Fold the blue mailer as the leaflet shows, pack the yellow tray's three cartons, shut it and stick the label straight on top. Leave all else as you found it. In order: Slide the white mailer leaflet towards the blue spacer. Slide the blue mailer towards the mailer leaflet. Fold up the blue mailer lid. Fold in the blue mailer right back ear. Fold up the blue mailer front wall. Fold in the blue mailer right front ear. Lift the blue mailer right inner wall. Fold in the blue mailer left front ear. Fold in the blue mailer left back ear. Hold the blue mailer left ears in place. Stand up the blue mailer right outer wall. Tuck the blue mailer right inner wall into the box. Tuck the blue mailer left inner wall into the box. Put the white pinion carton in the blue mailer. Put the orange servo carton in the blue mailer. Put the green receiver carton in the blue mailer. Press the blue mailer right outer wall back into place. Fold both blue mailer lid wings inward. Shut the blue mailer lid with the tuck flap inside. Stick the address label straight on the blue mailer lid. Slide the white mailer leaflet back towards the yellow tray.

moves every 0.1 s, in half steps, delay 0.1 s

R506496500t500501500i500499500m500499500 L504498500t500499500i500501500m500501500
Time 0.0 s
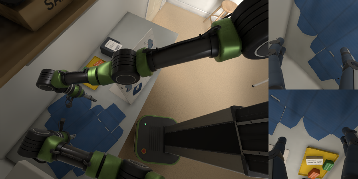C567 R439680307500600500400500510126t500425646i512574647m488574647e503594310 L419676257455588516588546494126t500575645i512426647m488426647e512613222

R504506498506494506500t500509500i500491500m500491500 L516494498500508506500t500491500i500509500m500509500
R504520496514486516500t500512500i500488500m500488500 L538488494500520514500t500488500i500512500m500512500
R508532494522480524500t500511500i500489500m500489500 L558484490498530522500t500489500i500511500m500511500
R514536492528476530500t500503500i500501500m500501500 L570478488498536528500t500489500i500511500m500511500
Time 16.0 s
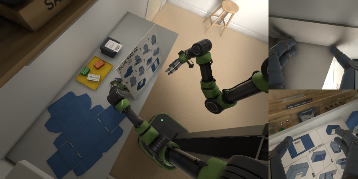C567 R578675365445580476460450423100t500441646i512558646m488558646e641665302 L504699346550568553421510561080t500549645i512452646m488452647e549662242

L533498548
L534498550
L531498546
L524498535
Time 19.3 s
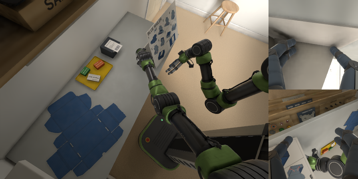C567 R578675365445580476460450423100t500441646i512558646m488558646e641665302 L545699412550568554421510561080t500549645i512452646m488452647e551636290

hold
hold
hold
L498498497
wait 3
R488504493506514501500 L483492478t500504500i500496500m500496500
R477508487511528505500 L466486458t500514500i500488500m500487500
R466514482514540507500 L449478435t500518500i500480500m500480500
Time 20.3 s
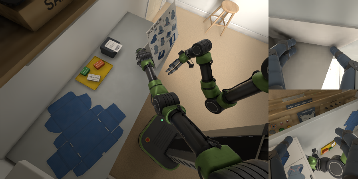C567 R578676365445580478458450424100t500441646i512558646m488558646e642665300 L544699411549569554421510560084t500551646i512450647m488451647e550639287

R461514478516544509500 L437470422t500521500i500478500m500478500
R459514479516546509500 L431462409
R459512482517546510500 L423458400t500508500
R458512485512542511500 L417462392501494497500m500498500
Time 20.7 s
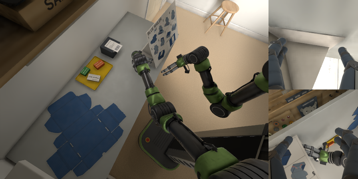C567 R571678363439579498443454432100t500441646i512558646m488558646e650664296 L534694399549568554421510560126t500574646i512427647m488427647e548648275

R458510488505534511500 L414470387498486494500
R456508491487522513500 L413480382497478492500
R455506494472508516500 L412486381496472491500
R453506498462500519500 L412490381496470491500
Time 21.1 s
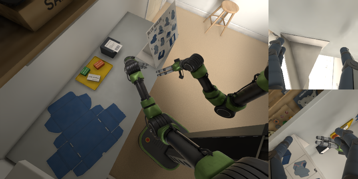C567 R565680362435575510435451442100t500441646i512558646m488558646e651664297 L521690382547568557417512554126t500575646i512426647m488426647e547655261

R451502499457494519500 L409492380496468491500
R447502497456492520500 L410494382498468489500
R443500490456492520500 L410494382498468489500
R436502480459492518500 L412494381498468489500
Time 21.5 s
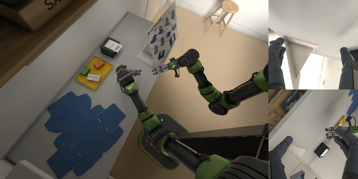C567 R557680361427568492442433454100t500441646i512558646m488558646e642665303 L507689364540566563410518539126t500575646i512426647m488426647e548660249

R428500472467492515500 L412492381496468491500
R419502458482492505500 L412492381496468491500
R408500446496492498500 L410492382496468491500
R399502433506494491500 L410494382495468489500
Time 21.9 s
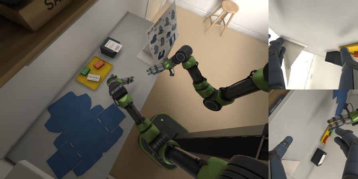C567 R547681358423561479448423463100t500441646i512558646m488558646e638666307 L494688348533565568406523525126t500575646i512426647m488426647e549662243

R392502423509494489500 L413494382495468489500
R387502415512494489500 L413494382495468489500
R385502412512494489500 L412492384496468491500
R382502408512494489500 L412492384496468491500
